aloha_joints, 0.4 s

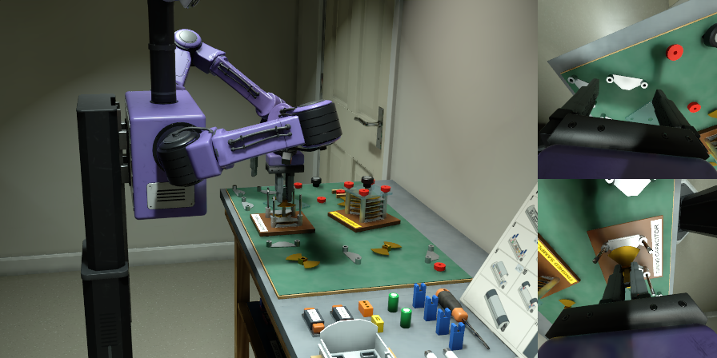R joints 108 20 77 115 -49 -93 30, 363 9 95, 0 0 -100, -100 3 0, 15. L joints 159 53 11 128 -50 -69 -60, 395 297 71, 0 0 -100, 85 -52 0, 94. Torso joints 732. Base. Camera -82 -1603 673, 23 93 -30, 97 -24 2
[2.772, 0.930, 0.186, 2.236, -0.875, -1.208, -1.042, 1.00, 1.889, 0.351, 1.349, 2.002, -0.859, -1.619, 0.531, 0.16, 0.732, 0.000, 0.000, 0.000]

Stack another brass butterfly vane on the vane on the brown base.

[2.770, 0.930, 0.186, 2.236, -0.876, -1.207, -1.042, 1.00, 1.835, 0.338, 1.296, 2.005, -0.963, -1.553, 0.523, 0.08, 0.733, 0.000, 0.000, 0.000]
